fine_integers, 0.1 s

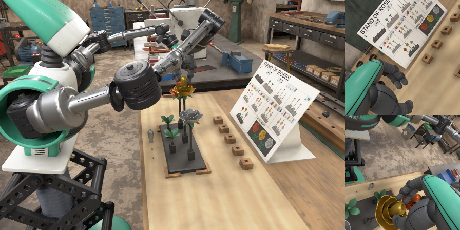R 497 9 293, 1 0 -100, -65 76 0, 28, tips 15 25 124, 24 68 125, 6 69 125, -10 40 66, -22 39 60. L 550 319 215, 0 0 -100, -91 41 0, 30, tips 15 -24 124, 23 -69 125, 6 -69 125, -10 -40 66, -21 -39 60. Base. Camera 360 -895 598, 9 89 -44, 99 -12 -4
49656,854,29289,-10878,29431,-60,2842,1471,2516,12418,2392,6837,12523,617,6879,12508,-977,4048,6614,-2169,3887,5961,54981,31924,21516,-17093,26349,-37,3037,1532,-2397,12405,2313,-6937,12529,620,-6929,12480,-977,-4001,6581,-2108,-3882,5969,0,0,0

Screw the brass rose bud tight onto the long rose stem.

49687,864,29249,-10814,29457,-58,1961,1470,2904,12418,2393,6355,12524,617,6400,12508,-985,4056,6554,-2151,3880,5958,54978,31923,21516,-17093,26349,-37,3049,1518,-2409,12405,2303,-6870,12465,623,-6936,12476,-980,-4006,6597,-2080,-3884,5970,-10,-4,0
